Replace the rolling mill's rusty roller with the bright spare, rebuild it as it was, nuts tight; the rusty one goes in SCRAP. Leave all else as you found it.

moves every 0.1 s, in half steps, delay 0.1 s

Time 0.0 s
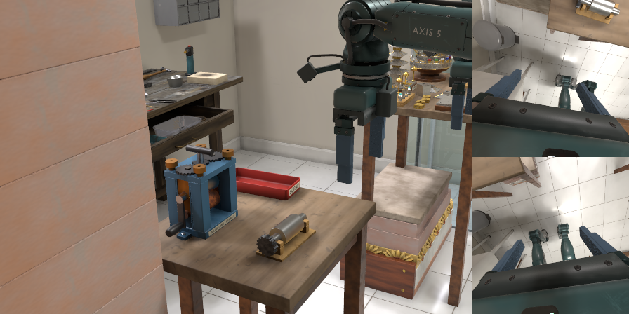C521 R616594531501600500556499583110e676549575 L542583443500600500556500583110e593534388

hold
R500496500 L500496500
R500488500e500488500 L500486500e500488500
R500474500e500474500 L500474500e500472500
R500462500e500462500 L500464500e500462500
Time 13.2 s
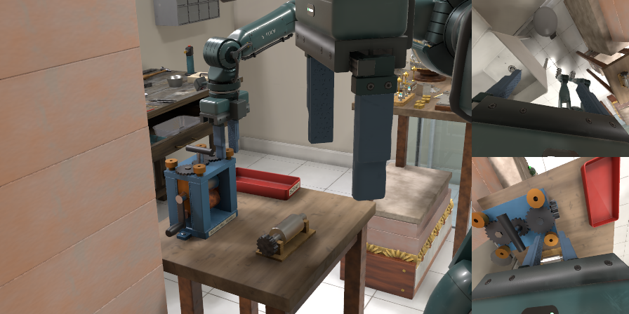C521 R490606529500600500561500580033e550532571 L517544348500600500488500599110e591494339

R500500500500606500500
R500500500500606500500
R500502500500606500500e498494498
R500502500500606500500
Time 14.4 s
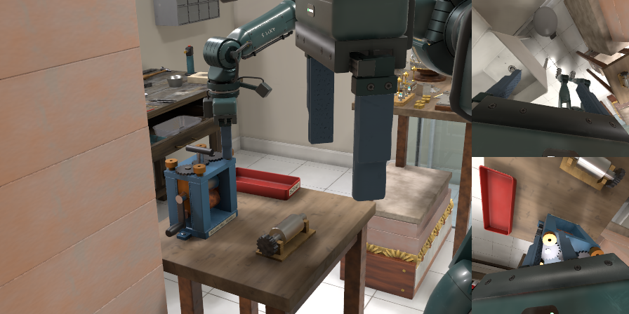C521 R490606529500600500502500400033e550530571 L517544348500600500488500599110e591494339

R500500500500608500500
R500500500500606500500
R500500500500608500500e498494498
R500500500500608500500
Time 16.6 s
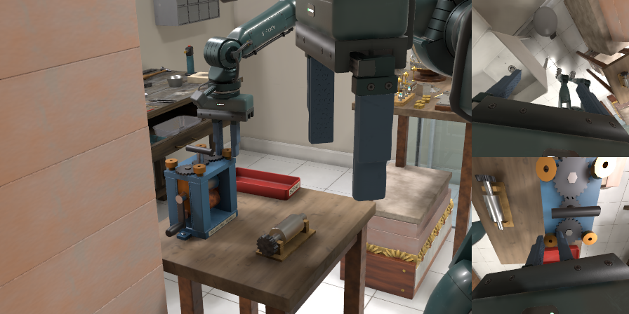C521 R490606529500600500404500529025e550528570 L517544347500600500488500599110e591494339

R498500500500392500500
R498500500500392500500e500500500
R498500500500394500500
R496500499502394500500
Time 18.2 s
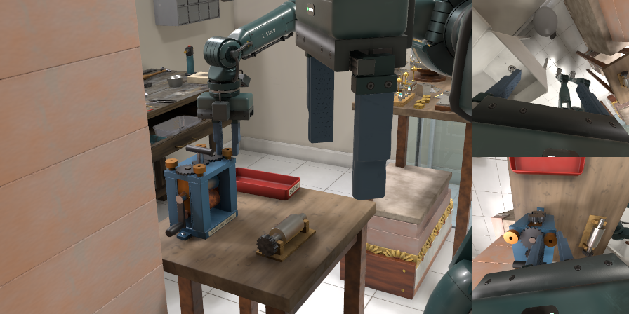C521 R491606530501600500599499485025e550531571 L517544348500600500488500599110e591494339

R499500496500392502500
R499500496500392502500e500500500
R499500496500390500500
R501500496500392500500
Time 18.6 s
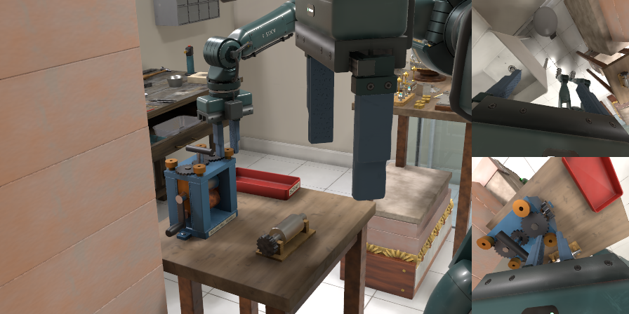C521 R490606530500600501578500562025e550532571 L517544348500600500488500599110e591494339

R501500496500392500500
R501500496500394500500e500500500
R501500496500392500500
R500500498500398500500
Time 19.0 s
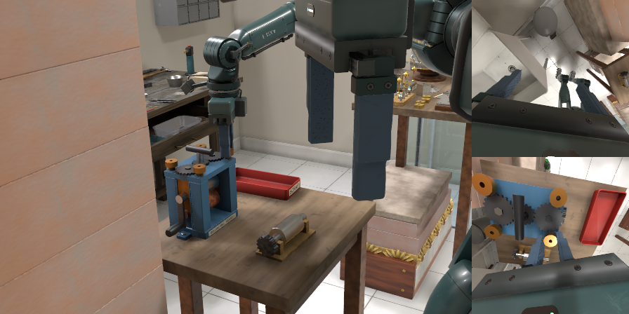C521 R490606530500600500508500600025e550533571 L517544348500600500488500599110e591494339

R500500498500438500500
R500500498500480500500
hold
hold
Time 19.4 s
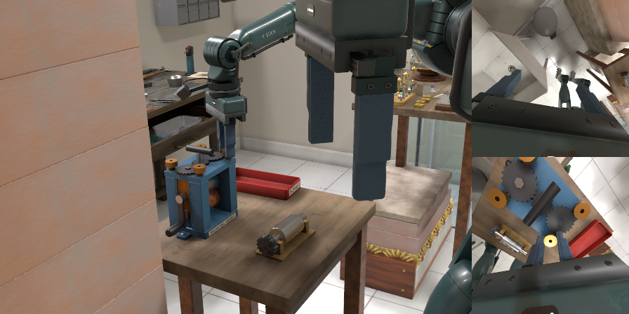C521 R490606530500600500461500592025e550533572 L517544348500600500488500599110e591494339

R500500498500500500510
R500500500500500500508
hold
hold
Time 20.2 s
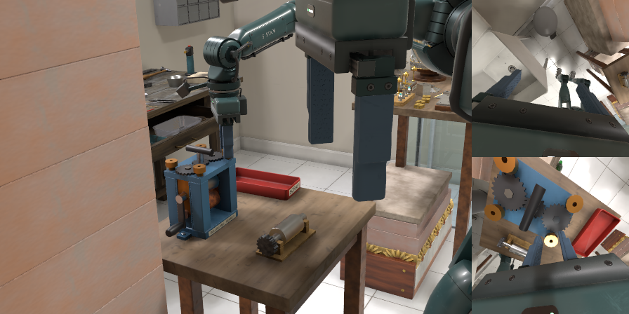C521 R490606529500600500493500600033e550533571 L517544347500600500488500599110e591494339

R502500500498606500500
R500500500498608500500
R500500500500608500500
R500500500500608500500
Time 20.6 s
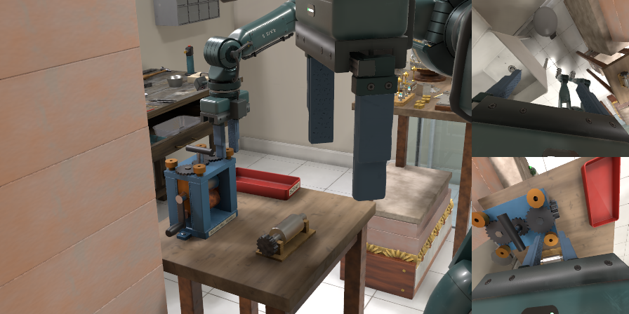C521 R490606530500600500569500573033e550532571 L517544348500600500488500599110e591494339

R500500500500608500500e498494498
R500500500500606500500
R498500500498606500500
R500500500498608500500
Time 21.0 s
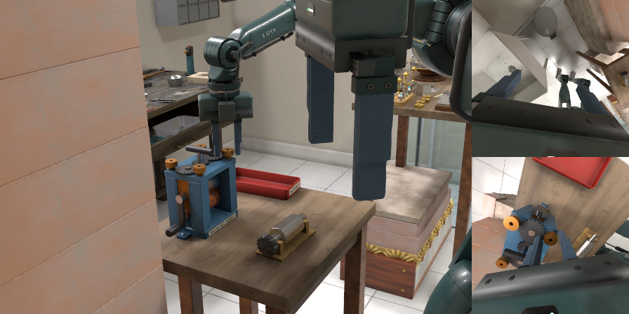C521 R490606529500600500600500499033e550531571 L517544348500600500488500599110e591494339

R500500500500608500500e498494498
R500500500500608500500
R500498500500606500500
R500500500500606500500e498494498
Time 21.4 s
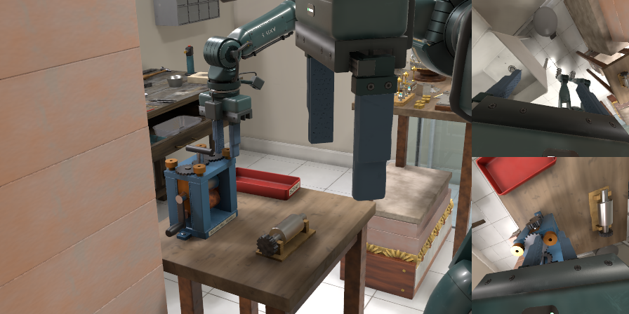C521 R490606530500600500574500433033e550531571 L517544348500600500488500599110e591494339

R500500500500606500500
R500500498500608500500
R500500500498606500500
R500500500498606500500e498494498
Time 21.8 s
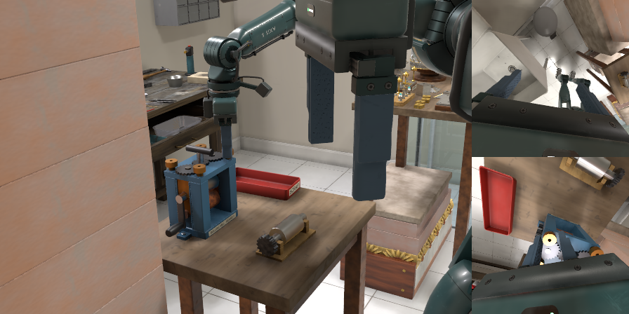C521 R490606529500600500492500400033e550530571 L517544348500600500488500599110e591494339

R500500500500608500500
R500500500500606500500
R500500500500608500500
R500500500500608500500e497492495
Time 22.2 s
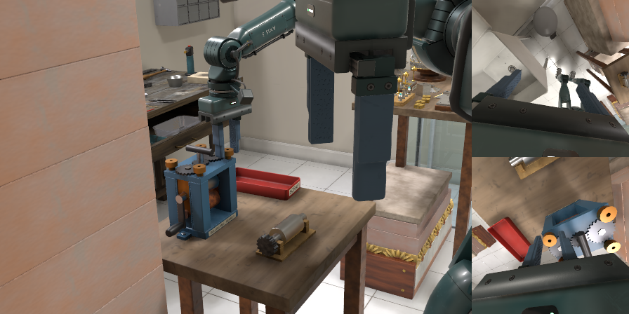C521 R490606530500600500421500438033e550529571 L517544347500600500488500599110e591494339

R500500500500606500500
R500500500498606500500
R500500500498608500500
R500500500500608498500e497492495
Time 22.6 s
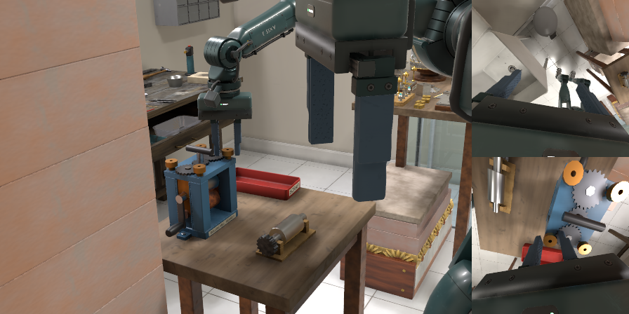C521 R490606529500600500401500515033e550528570 L517544347500600500488500599110e591494339

R500500500500584498500
R500500500500538500500
hold
R500500500500500500500
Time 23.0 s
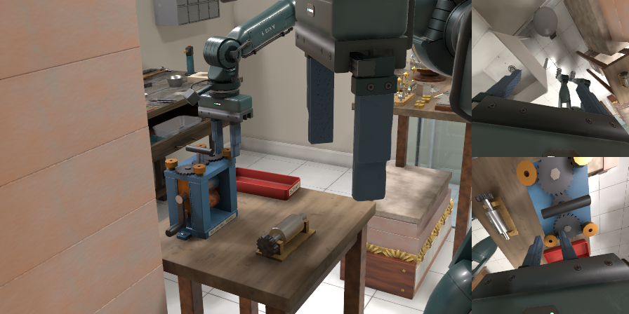C521 R490606529500600500420500560033e549527570 L517544348500600500488500599110e591494339

hold
R500500500500500500467
hold
hold
hold
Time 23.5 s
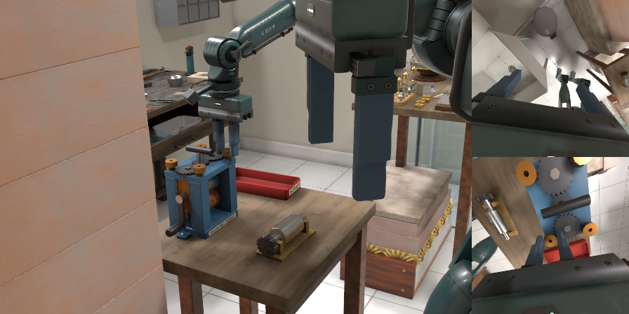C521 R490606530500600500420500560026e549527570 L517544348500600500488500599110e591494339

R500500500500476500500
R500500500500432500500
R500500500500402500500
R500500500500394500500e500500500
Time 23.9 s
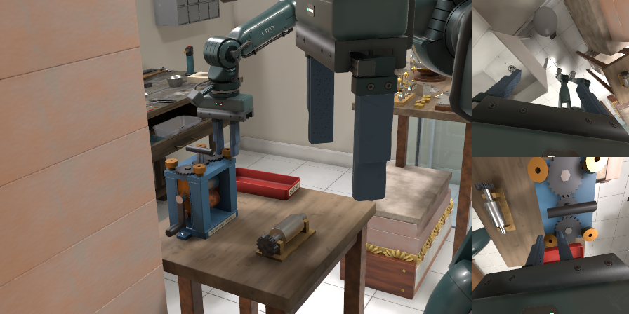C521 R490606529500600500408500539025e550528570 L517544348500600500488500599110e591494339

R498500500500394500500
R498500500500392500500
R498500502500392502500
R498500502500392502500e500500500
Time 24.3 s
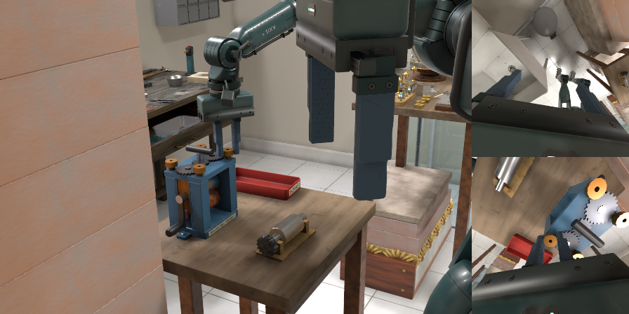C521 R491606529500600500409500459025e550529570 L517544348500600500488500599110e591494339

R496500499500392502500
R496500499500394502500
R496500499500392502500
R496500499500392502500
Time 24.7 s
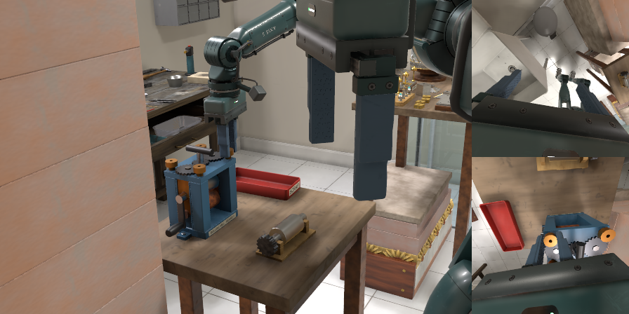C521 R491606530501600500468500405025e550530571 L517544348500600500488500599110e591494339

R496500499500394502500e496500497
R494500497500392502500
R494500497500394502500
R496500497500394502500
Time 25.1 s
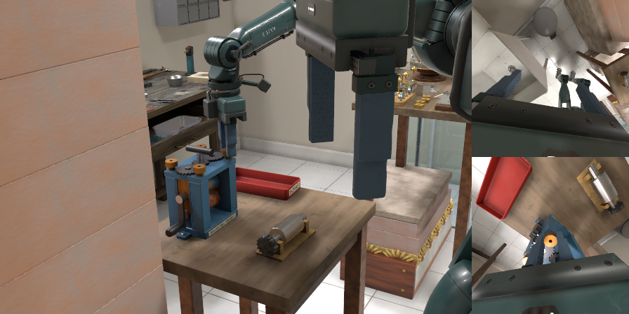C521 R491606530501600500548500412025e550530571 L517544348500600500488500599110e591494339

R497500495500390502500e500500500
R497500495500392502500
R497500495500392502500
R497500495500392502500
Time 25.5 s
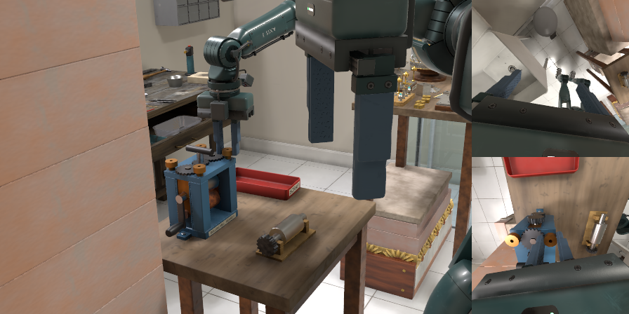C521 R491606530501600501594500465025e550531571 L517544348500600500488500599110e591494339

R499500496498392502500e500500500
R499500496498392500500
R499500496500394500500
R501500496500394502500
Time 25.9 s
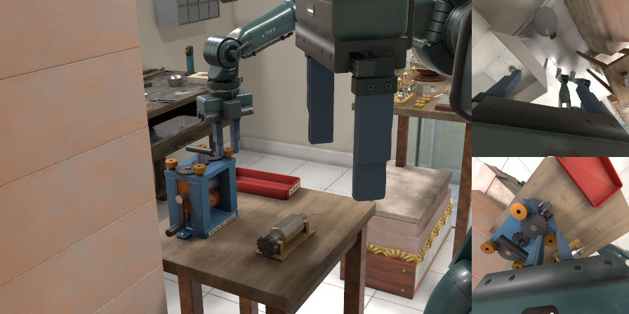C521 R490606530500600500589499545025e550531571 L517544348500600500488500599110e591494339

R501500496500394500500
R501500496500392500500e500500500
R501500496500392500500
R500500498500392500500
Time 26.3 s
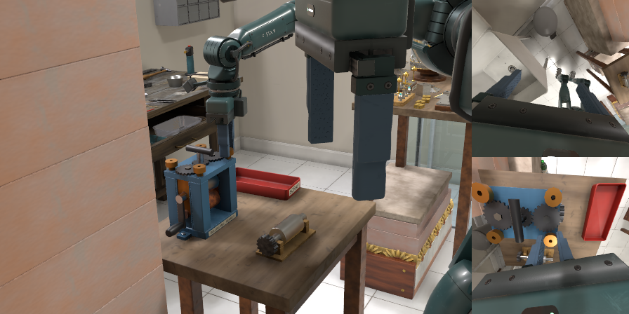C521 R490606530500600500518500598025e550532571 L517544348500600500488500599110e591494339

R502500498500416500500
R502500498500462500500
R500500498500490500500
hold
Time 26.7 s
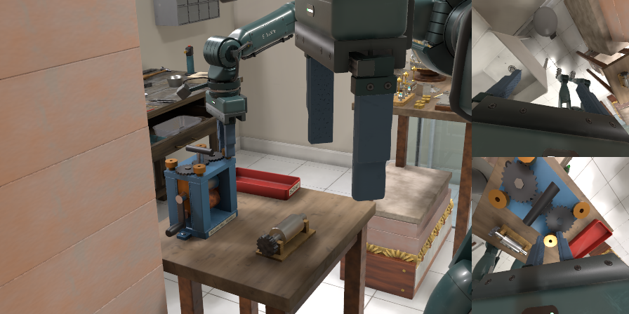C521 R490606530500600500461500592025e551533572 L517544348500600500488500599110e591494339

hold
R502500500500500500510
R502500500500500500508
R500500500
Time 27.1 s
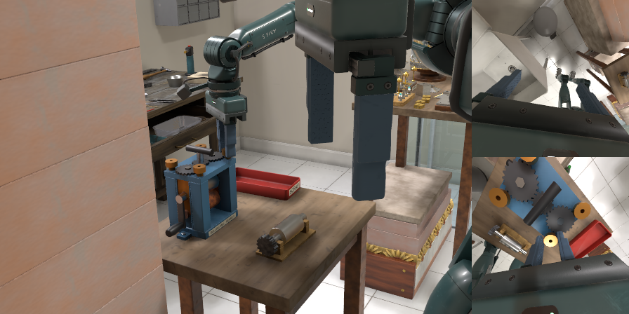C521 R490606530500600500460500592032e550533572 L517544348500600500488500599110e591494339

hold
R500500500500526500500e498492498
R500500500500570500500
R500500500500598500500
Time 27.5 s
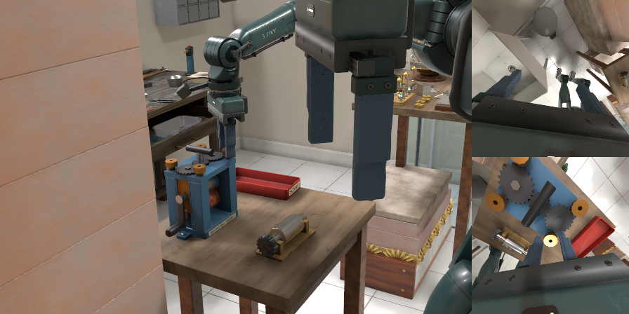C521 R490606530500600500475500597033e550533571 L517544348500600500488500599110e591494339

R500502500498606500500
R500500500498606500500e498494498
R500500500500606500500
R500498500500606500500
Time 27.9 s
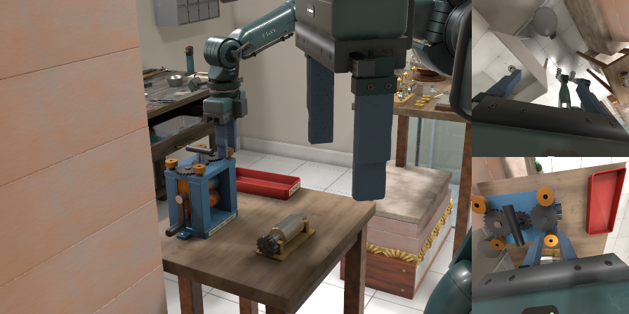C521 R490606530500600500552500585033e550532571 L517544348500600500488500599110e591494339

R500500500498608500500
R500500500498608500500e498494498
R500500500500608500500
R500500500500608500500
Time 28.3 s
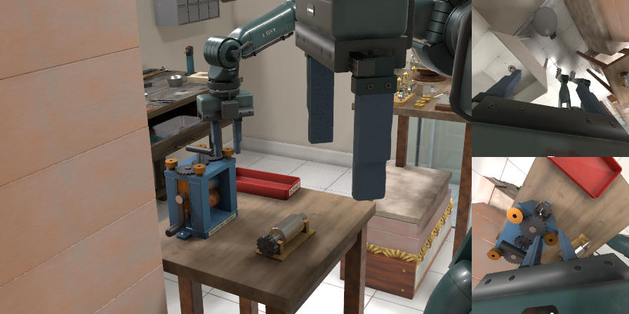C521 R490606530500600500595500530033e550531571 L517544348500600500488500599110e591494339

R500500500500606500500
R500500500500608500500
R500500500498606500500e498492498
R500500500498608500500
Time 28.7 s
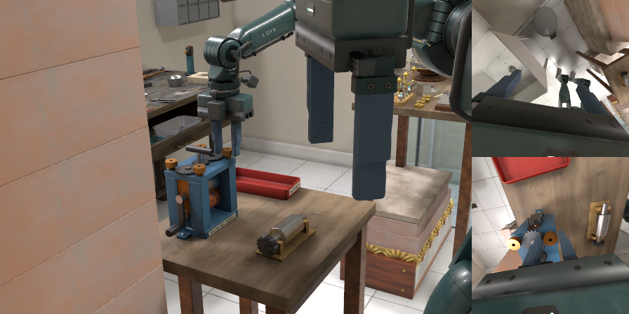C521 R490606530500600500581500442033e550531571 L517544348500600500488500599110e591494339

R500498500500608500500
R500500500500606500500
R500500500500608500500
R500502500500608500500e500490498
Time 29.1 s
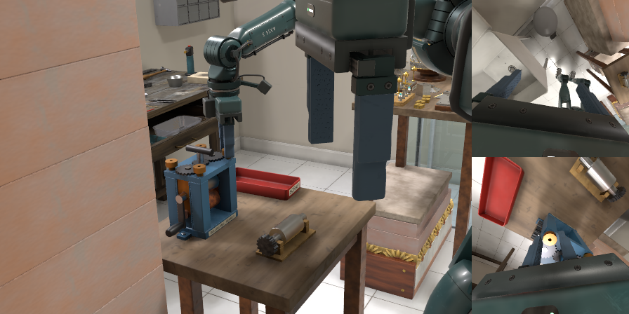C521 R490606530500600500512500401033e550530571 L517544348500600500488500599110e591494339

R500500500500606500500
R500498498498606500500
R500500500498608500500
R500502500500608498500
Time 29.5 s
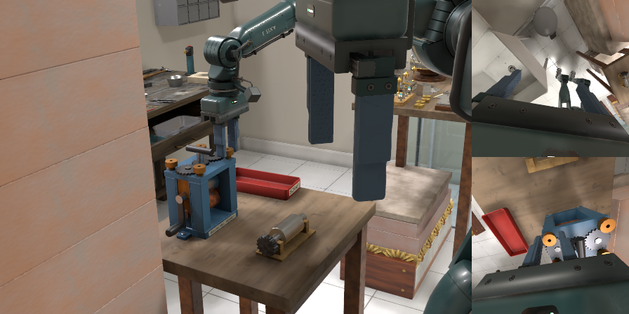C521 R490606529500600500436500423033e550529571 L517544347500600500488500599110e591494339

R500500500500608498500e497492495
R500500500500606500500
R500500500500606500500
R500500500500608500500
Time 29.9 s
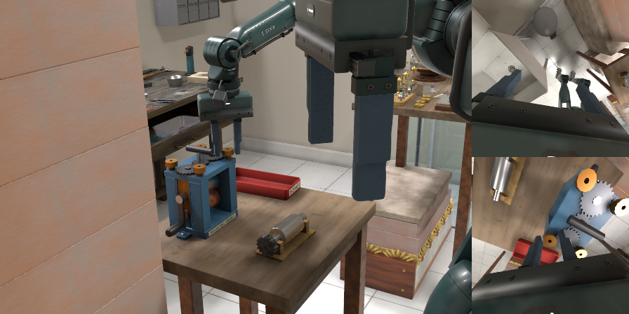C521 R490606529500600500400500495033e550528570 L517544347500600500488500599110e591494339

R500500500500608500500e500490498
R500500500500582500500
R500500500500538500500
R500500500
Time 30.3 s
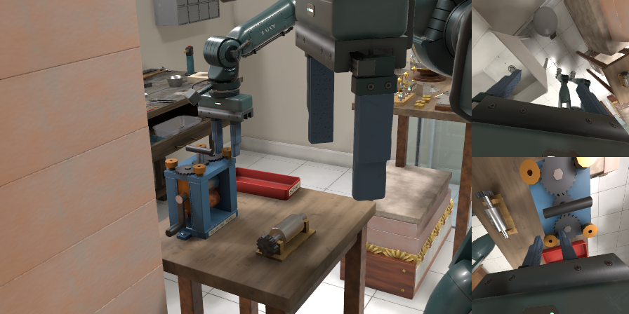C521 R490606529500600500419500558033e549527570 L517544347500600500488500599110e591494339

hold
hold
R500500500500500500467
hold
hold
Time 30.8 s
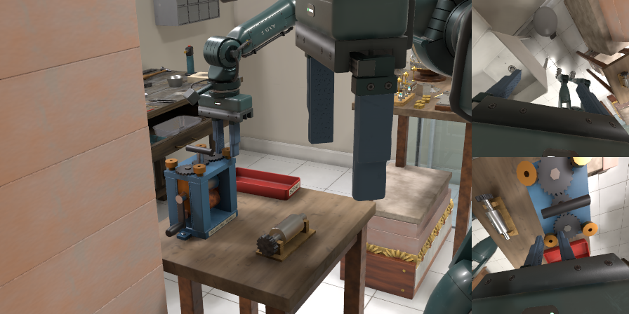C521 R490606529500600500420500560026e549527570 L517544348500600500488500599110e591494339

hold
R500500500500476500500
R500500500500432500500
R500500500500402500500
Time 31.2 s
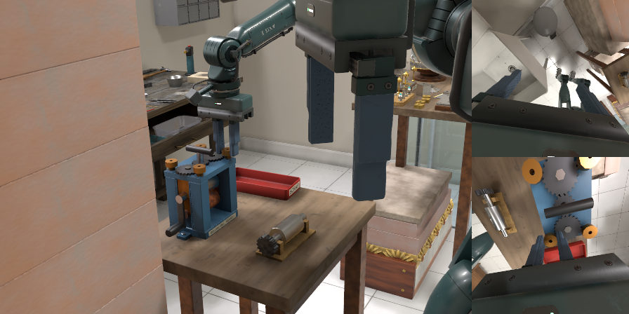C521 R490606529500600500412500547025e549527570 L517544348500600500488500599110e591494339

R500500500500394500500
R498500500500392500500e500500500
R498500502500392500500
R498500502500392500500
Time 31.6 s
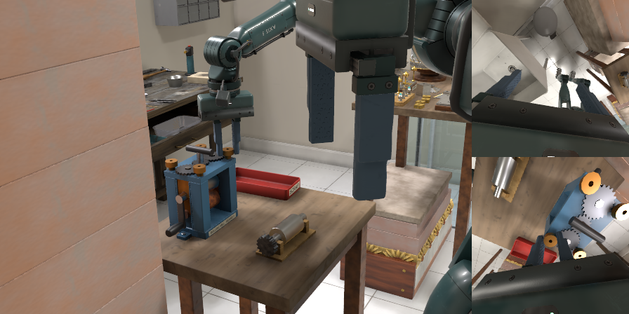C521 R491606529500600500405500468025e550529570 L517544348500600500488500599110e591494339

R498500502500394502500
R496500499500394502500e500500500
R496500499502394502500
R496500499500392502500
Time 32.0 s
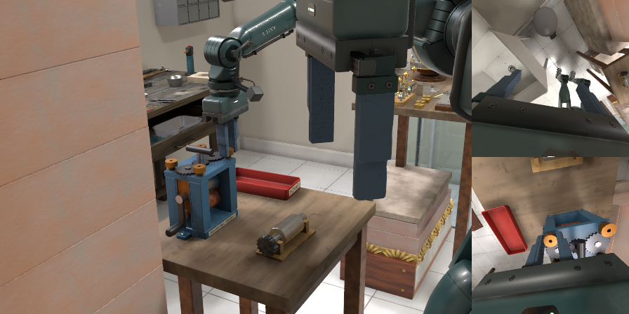C521 R491606530501600500458500409025e550529571 L517544348500600500488500599110e591494339

R496500499500392500500
R494500499500392502500e496502497
R494500497500392502500
R494500497500392502500
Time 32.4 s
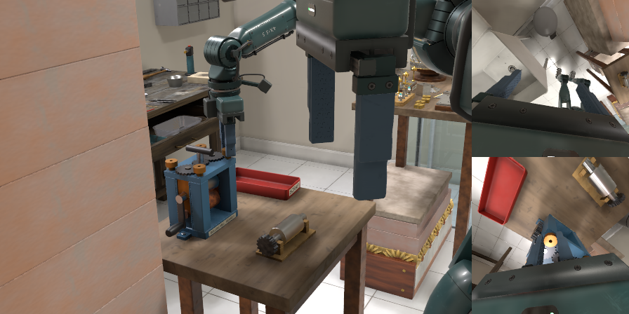C521 R491606530501600500528500404025e550530571 L517544348500600500488500599110e591494339

R494500497500392502500e500500500
R497500495500394502500
R497500495500394502500
R497500495500392502500
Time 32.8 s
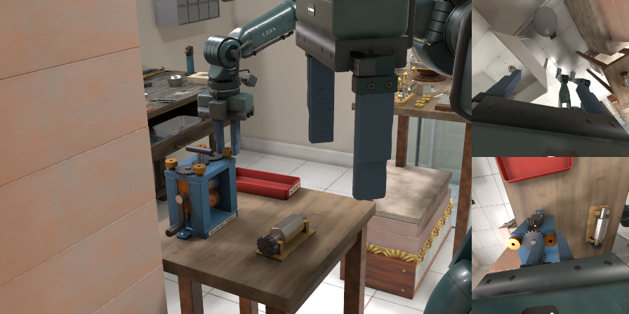C521 R491606530501600501594500465025e550531571 L517544348500600500488500599110e591494339

R497500495498392502500e500500500
R499500496498392502500
R499500494500394502500
R499500494500394500500
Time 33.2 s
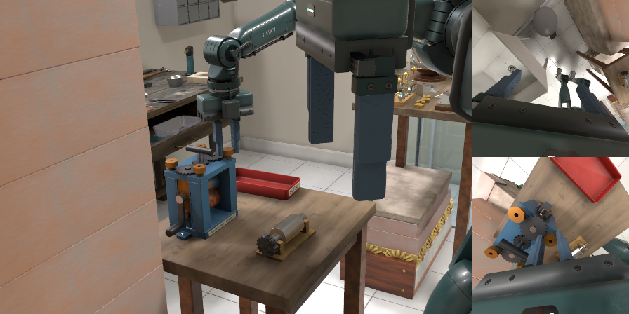C521 R490606530500600500589500545025e550531571 L517544348500600500488500599110e591494339

R501500496500392500500e500500500
R501500496498392500500
R501500496500394500500
R501500496500392500500
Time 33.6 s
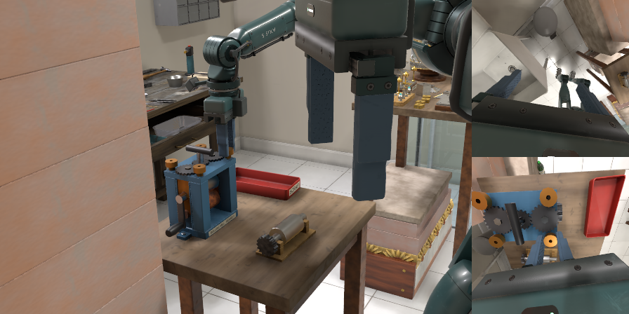C521 R490605530500600500527500596025e550532571 L517544348500600500488500599110e591494339

R501500496500394500500e500500500
R502500498500416500500
R502500498500462500500
R502500498500490500500
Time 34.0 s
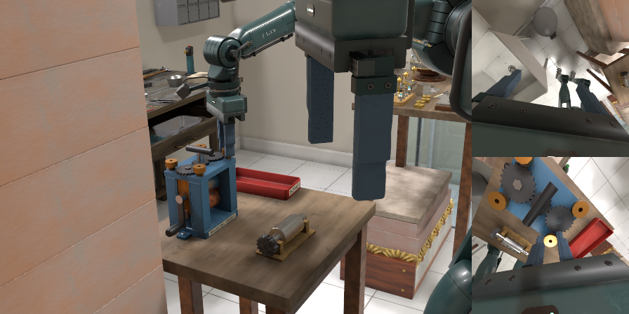C521 R490605530500600500461500592025e550533571 L517544348500600500488500599110e591494339

hold
hold
R502500500500500500510
R502500500500500500508
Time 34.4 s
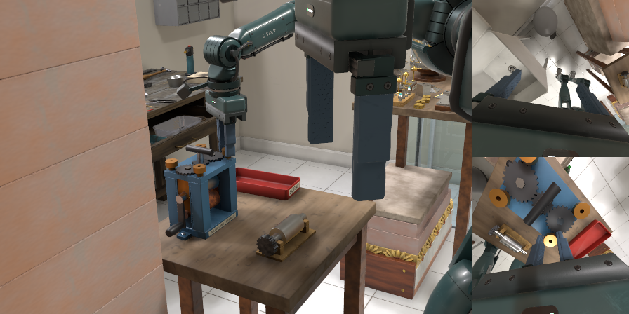C521 R490605530500600500460500592026e550533572 L517544348500600500488500599110e591494339

R500500500
hold
R498500500500524500500
R500500500500566500500
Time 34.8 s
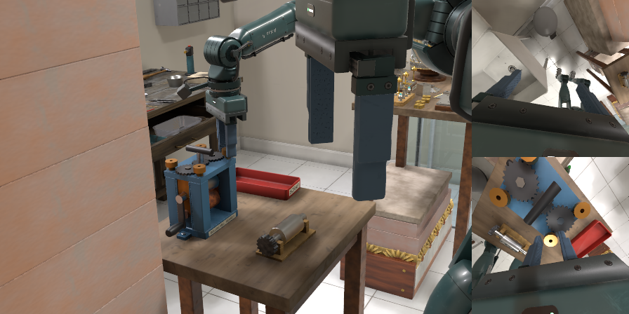C521 R490605530500600500460500592033e551533572 L517544348500600500488500599110e591494339

R500500500500594500500e498494498
R500500500498602500500
R500500500498602500500
R500500500500604500500
